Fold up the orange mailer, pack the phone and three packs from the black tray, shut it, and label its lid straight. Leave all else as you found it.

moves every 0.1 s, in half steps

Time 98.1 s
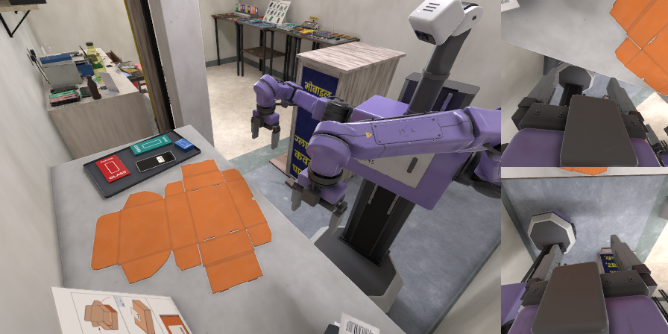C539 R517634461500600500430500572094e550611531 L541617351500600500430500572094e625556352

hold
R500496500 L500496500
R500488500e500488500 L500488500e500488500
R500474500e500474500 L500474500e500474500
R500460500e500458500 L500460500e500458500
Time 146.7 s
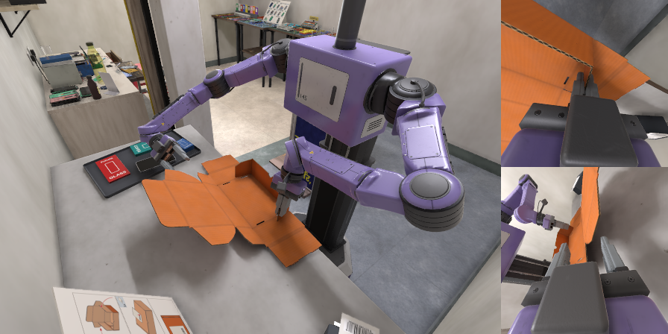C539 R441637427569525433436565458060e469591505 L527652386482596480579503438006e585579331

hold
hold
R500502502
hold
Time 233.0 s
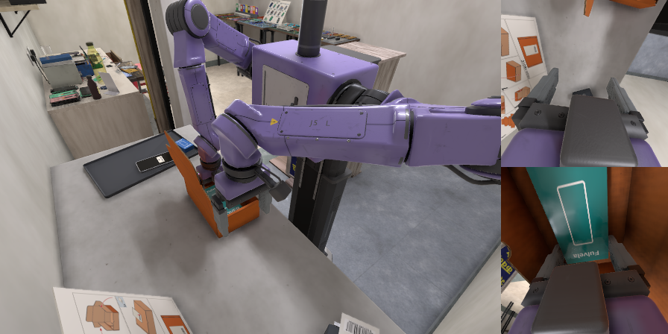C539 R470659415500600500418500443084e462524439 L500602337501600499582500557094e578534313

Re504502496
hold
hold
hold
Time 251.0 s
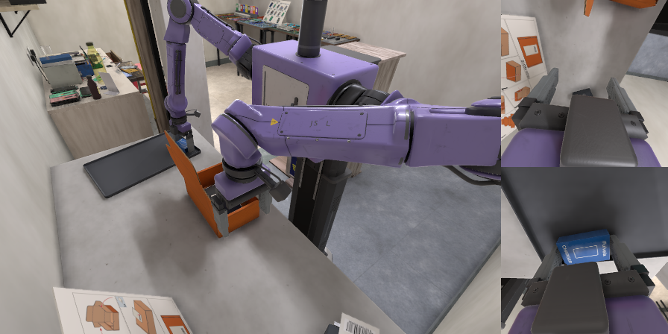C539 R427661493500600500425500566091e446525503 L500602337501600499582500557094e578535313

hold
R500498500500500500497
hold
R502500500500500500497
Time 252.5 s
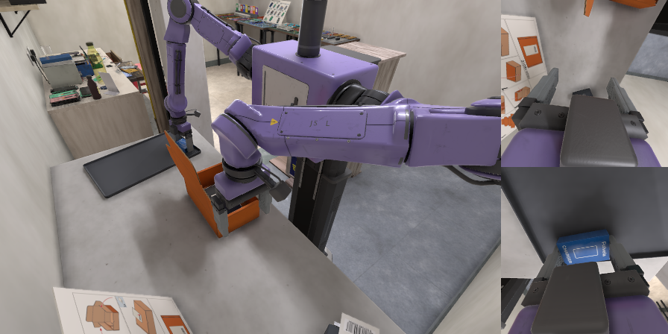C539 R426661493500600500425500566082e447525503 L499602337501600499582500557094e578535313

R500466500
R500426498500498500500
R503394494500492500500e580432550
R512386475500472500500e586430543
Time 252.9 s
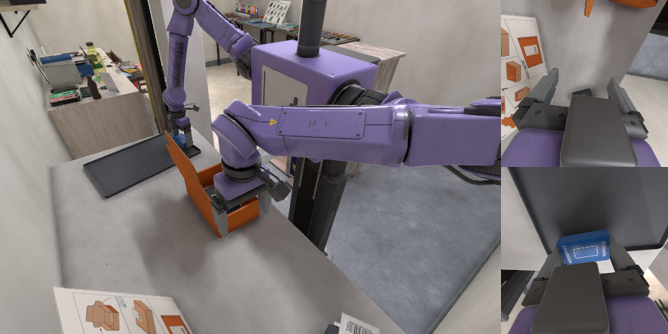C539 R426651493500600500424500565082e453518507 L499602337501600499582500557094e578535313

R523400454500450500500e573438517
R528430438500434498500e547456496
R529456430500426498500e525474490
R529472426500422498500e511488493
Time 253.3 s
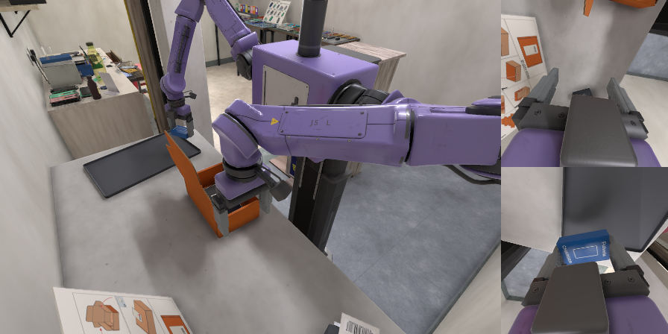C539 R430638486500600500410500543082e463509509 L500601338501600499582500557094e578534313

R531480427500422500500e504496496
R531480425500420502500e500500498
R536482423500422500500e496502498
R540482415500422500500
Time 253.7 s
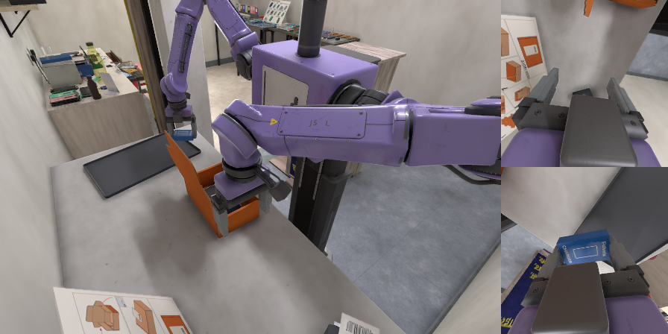C539 R435634472500600500400500493082e463509508 L500601338501600499582500557094e578535313

R545484404498424500500
R557486393498428500500
R566488384498438500500
R574492379498456500500e476496413
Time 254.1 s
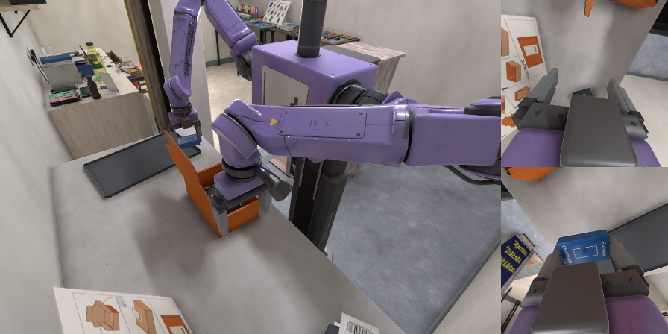C539 R443632455500600500411500453082e461508501 L499602338501600498582500557094e578535313

R580496375498474500500e482494394
R584502376e491494381
R586504376498496498500
R588506378
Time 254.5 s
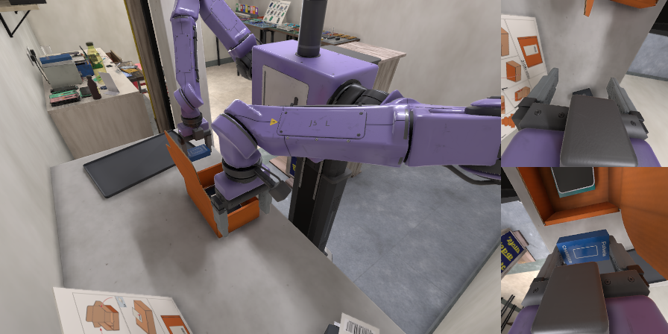C539 R454632438499600500418499443082e459507482 L499602337501600498582500557094e578534313

R588506378
R588506378
R586506380
R574504397
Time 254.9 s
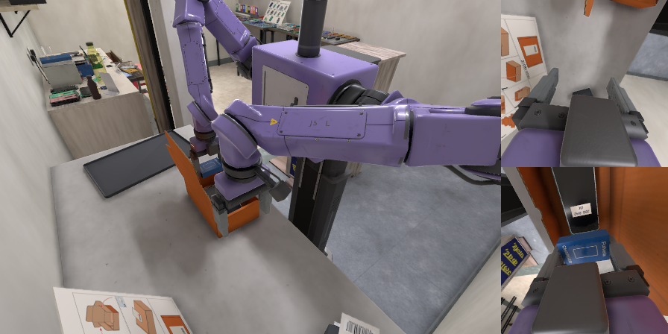C539 R468632418499600500418500443082e463508461 L499602337501600498582500557094e578534313

R558504417
R537502449
hold
hold
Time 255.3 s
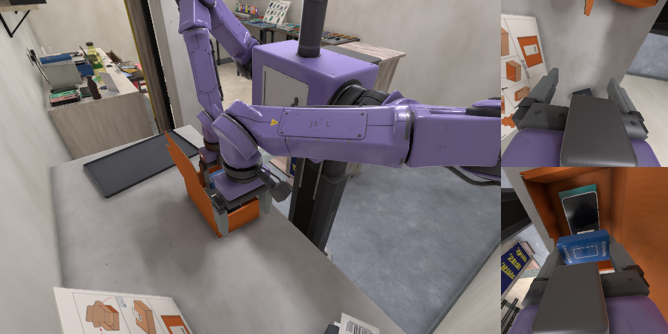C539 R478633405500600500418500443082e466510452 L500602337501600499582500557094e578534313

hold
hold
hold
R498528498e494516479
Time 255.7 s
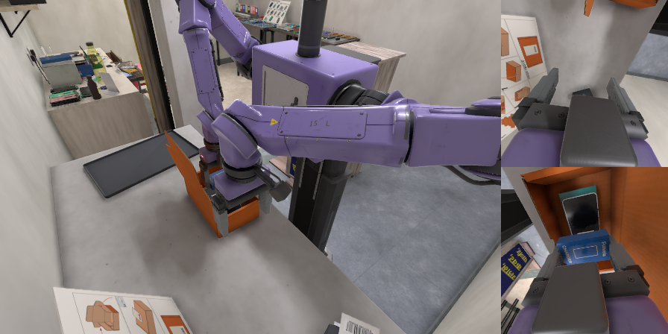C539 R478633404500600500418500443082e466510452 L500602337501600499582500557094e578535313

R498556498e496532457
R498580500
R498584500500498500500
R500568500
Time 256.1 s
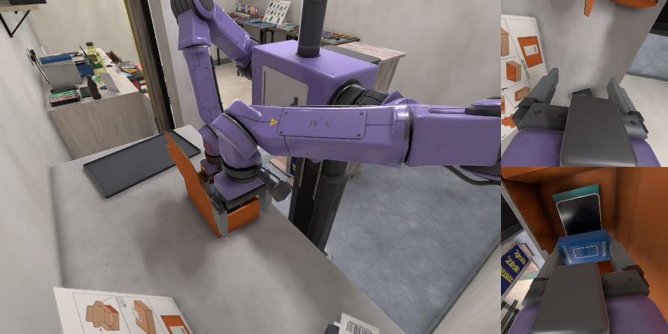C539 R477646404500600500418500443082e466516444 L499602337501600499582500557094e578535313

R500550500
R500536500
R500530500
R500520500
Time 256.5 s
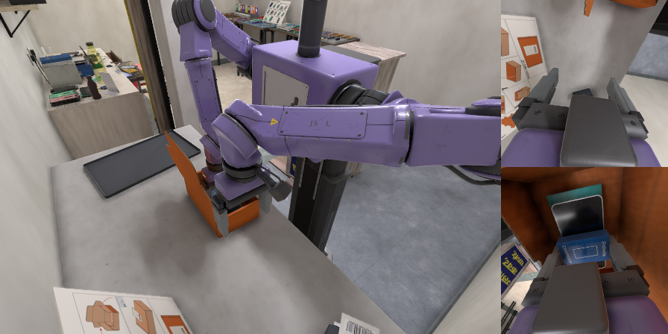C539 R477652404500600500418500443082e467521438 L500602337501600499582500557094e578535313

hold
hold
hold
R500500502500500500512
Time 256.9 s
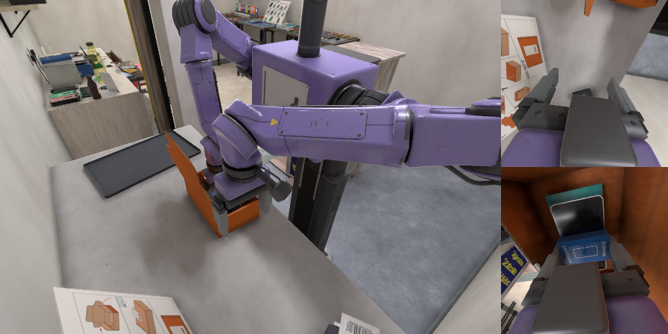C539 R478653404500600500418500443083e468521437 L500602337501600499582500557094e578535313

hold
R500500500
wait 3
R500494500
R500470500
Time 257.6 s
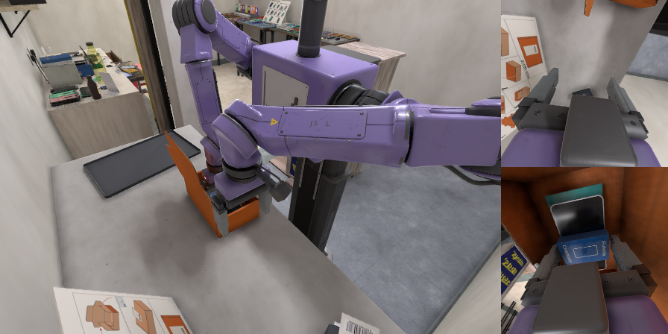C539 R478653404500600500418500443094e468521437 L500602337501600499582500557094e578535313

R500440500
R500404502
R497378506
R486368523
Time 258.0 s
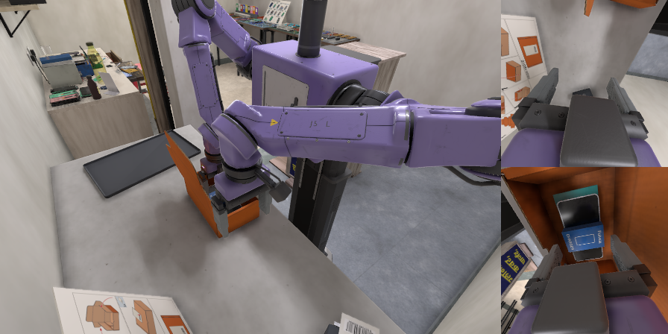C539 R477643404500600500418500443094e466513447 L499602337501600499582500557094e578535313

R470372543e479442639
R449394569e475458652
R435414590e479472659
R425432605e486486663
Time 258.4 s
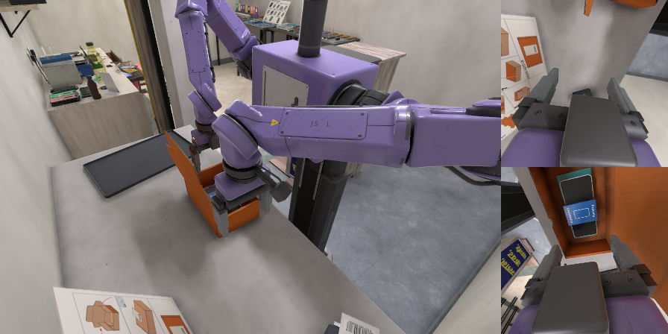C539 R471621413500600499418499443094e463505471 L500602337501600499582500557094e578535313

R421438611e496498666
R417440607e502510663
R413442594e506522645 L496500500
R400450553502500496500 L476498502502500500500
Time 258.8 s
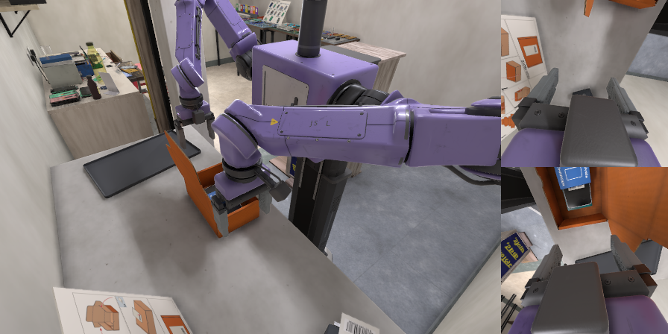C539 R457610430500600499418500443094e463506498 L499602337501600499582500557094e578535313

R387458505501500492500 L447496503506500499500
R379468460501500488500 L415496504510500497500
R376474430501500488500 L391496504512500497500
R380478416501500488500 L377494504514502497500
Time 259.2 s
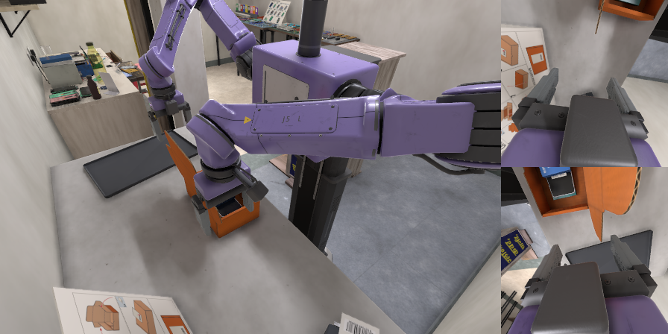C539 R441605430505600499418504442094e457511500 L491601338502600502582497557094e566531315

R384480412499500488500 L373492508514502499500e381500523
R386478413499500488500 L370492510516500500500
R390480415499500490500 L374492510514500499500
R405482424499498492500 L391494508514500499500
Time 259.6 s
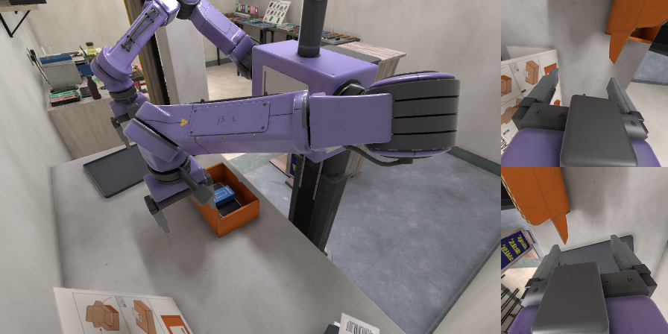C539 R420600414514599500419511442094e449517484 L467599339504599511582490556094e546531319

R425488441497498494500 L413496504
R455492464 L447496503506500501500
hold
hold
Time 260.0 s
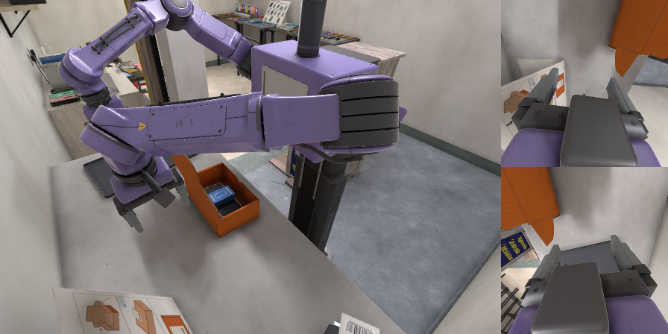C539 R410599406517599499420513441094e446522475 L456599340505599516582487555094e536533323

R500498498500502500500
hold
hold
hold
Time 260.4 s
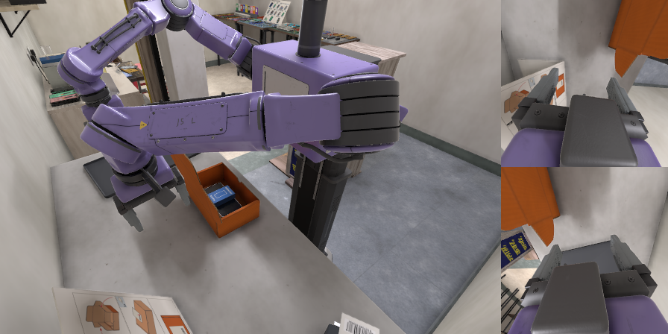C539 R410599406517599498420513442094e446522474 L456599340505599516582487555094e536533323

hold
hold
hold
hold
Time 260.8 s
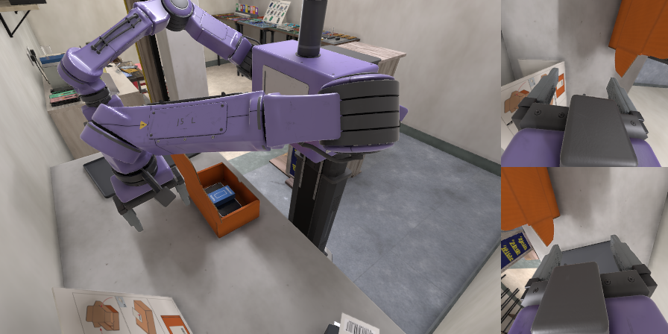C539 R410599406517599498420513442094e446522474 L456599340505599516582487555094e536533323

L500500498
hold
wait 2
B499500500
B491500500
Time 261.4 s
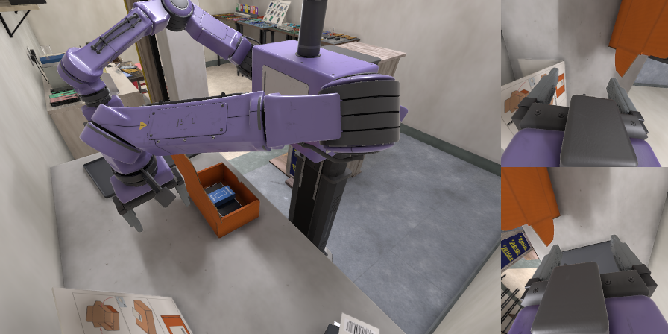C539 R410599406517599498419513442094e446522474 L456599340505599516582487555094e536533323

B476500500
L506496505 B460500500
B451500500
B448500500
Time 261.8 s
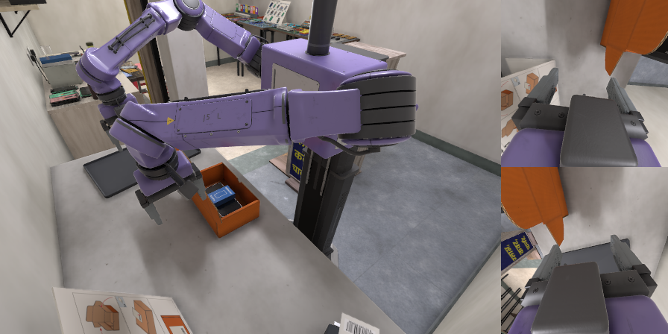C539 R418600411518598499420514442094e458522482 L464600345506599516582486555094e549533331

B453500500
B465500500
B482500500
R487510493
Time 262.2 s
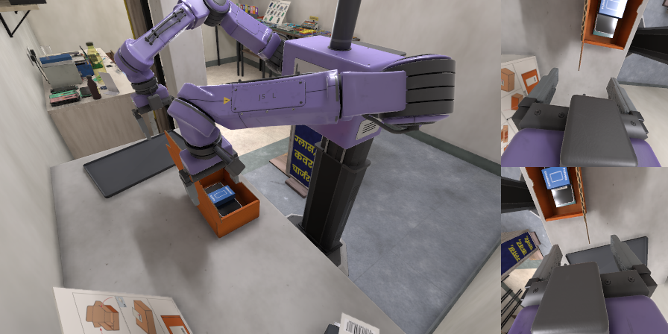C539 R436598423516599498419512442094e471522490 L482598357504599515582488555094e561533339

hold
hold
hold
hold
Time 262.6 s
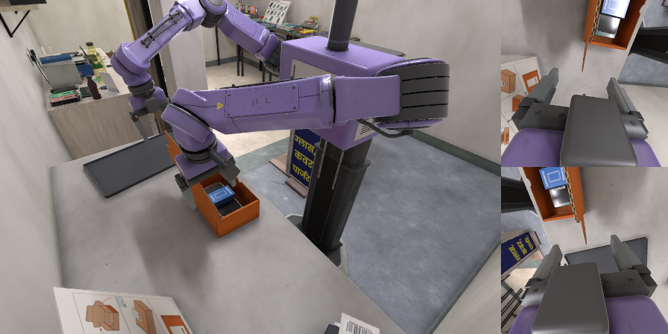C539 R434599422517599499419513442094e470522490 L481599356505599516582487555094e561533339

hold
hold
R498546500 L491524505
R502584504500498500500 L489544513
